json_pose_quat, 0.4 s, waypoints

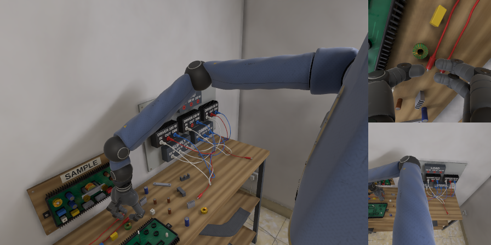R 767 184 23, 17 -3 -99, 91 38 15, 18, tips 0 -21 159, 15 20 160, -15 19 160. Base. Camera 113 538 750, 60 -70 -40, -77 -63 -6
{"arm": {"position": [0.767, 0.184, 0.023], "rotation": [0.078, 0.555, 0.828, 0.036], "gripper": 0.018, "thumb": [0.000, -0.021, 0.159], "index": [0.015, 0.020, 0.160], "middle": [-0.015, 0.019, 0.160]}, "base": [0.000, 0.000, 0.000]}

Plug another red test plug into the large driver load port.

{"arm": {"position": [0.769, 0.184, 0.006], "rotation": [0.079, 0.553, 0.829, 0.038]}}
